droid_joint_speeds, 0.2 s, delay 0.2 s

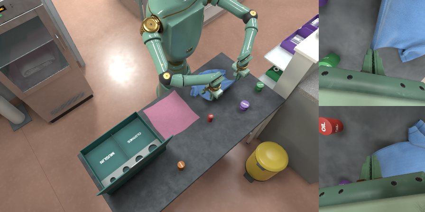R joints 67 23 -77 81 98 -106 -2, 502 -118 90, 1 -1 -100, -100 -1 -1, 3. L joints 78 25 -95 81 104 -92 -5, 503 125 89, 0 0 -100, -100 0 0, 3. Torso joints 396. Base. Camera 981 -820 1398, -43 26 -86, 62 78 -8

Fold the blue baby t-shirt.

[-0.09, -0.25, 0.04, -0.60, -0.24, 0.29, -0.46, 1.00, -0.19, -0.24, 0.06, -0.61, -0.13, 0.19, -0.42, 1.00, 0.000, 0.000, 0.000, 0.00]
